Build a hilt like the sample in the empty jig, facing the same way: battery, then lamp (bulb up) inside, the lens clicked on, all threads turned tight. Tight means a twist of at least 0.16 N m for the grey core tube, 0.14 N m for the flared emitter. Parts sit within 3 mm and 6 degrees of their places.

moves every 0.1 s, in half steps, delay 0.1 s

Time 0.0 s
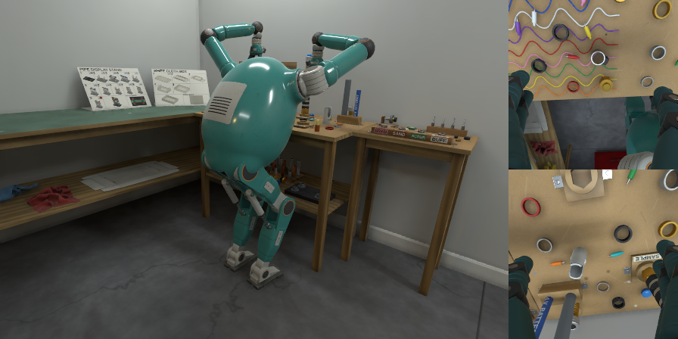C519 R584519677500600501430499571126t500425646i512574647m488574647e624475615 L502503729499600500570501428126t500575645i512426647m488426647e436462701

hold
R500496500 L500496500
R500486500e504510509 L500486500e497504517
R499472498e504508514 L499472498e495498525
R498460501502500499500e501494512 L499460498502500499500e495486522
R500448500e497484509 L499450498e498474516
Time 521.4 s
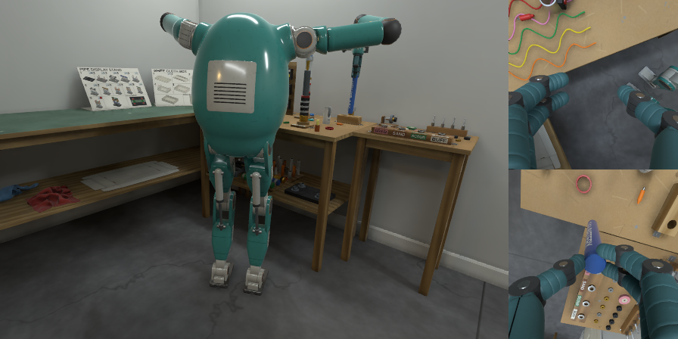C519 R626502639500600500535500594012t500484644i512511646m488515646e629462567 L474524676520596520547508412051t500535645i512466647m488466647e391449665

L429498517484470513500e473488476
L428498518481470512500
L424498520483468511500
L414498522483472511500
L406498523486476508500
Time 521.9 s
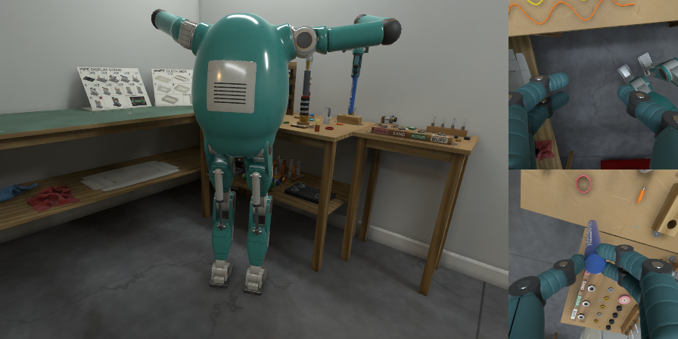C519 R626502639500600500535500594012t500484644i512511646m488515646e629462567 L454523680504600507570502429051t500535645i512466647m488466647e382447658

L419498519491484504500
L442500512
L472500505499498503500
hold
hold
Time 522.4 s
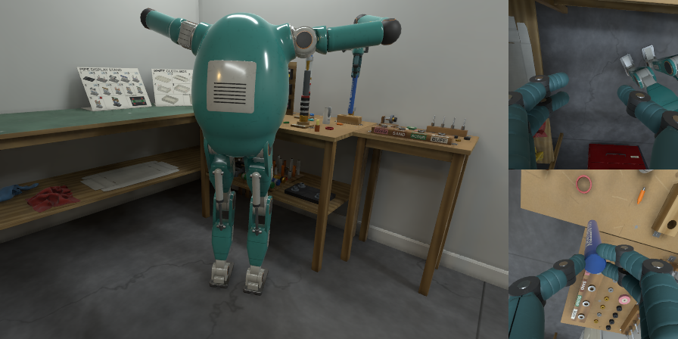C519 R626502639500600500535500594012t500484644i512511646m488515646e629462567 L436523684500600500578500438051t500535645i512466647m488466647e373447650

L501500502
hold
hold
R499498503500498500500
R497496503
R495494504500496500500e500496506
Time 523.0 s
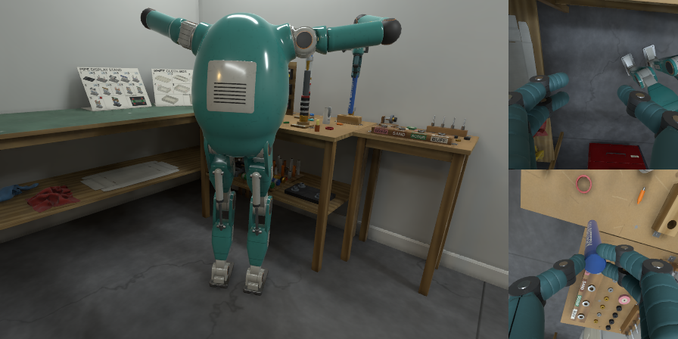C519 R626502639500600500534500594012t500484644i512511646m488515646e629462567 L436523684500600500578500438051t500535645i512466647m488466647e373447650

R492494507500494500500e501500508
R491492510500492500500e502500510
R491490510500490500500e501496513
R489486511500490500500e501492513
R487484512500488500500e499488513
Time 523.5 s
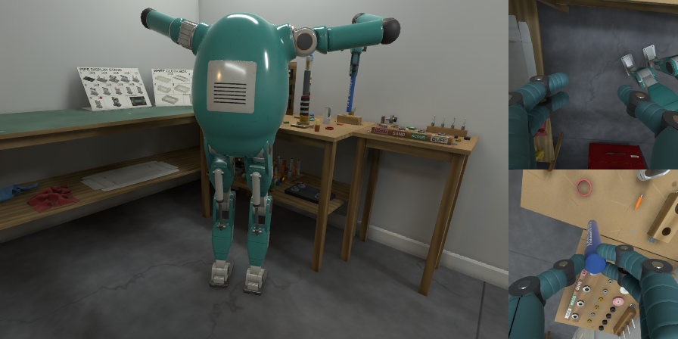C519 R624500642500600500528499596012t500484644i512511646m488515646e629461569 L436523684500600500579500438051t500535645i512466647m488466647e373447650

R486478514500486500500e499482513
R487478512500484500500e496476512
R489474511500486500500e495470509
R490478508500488500500e494470507
R490476508501488502500e494472507
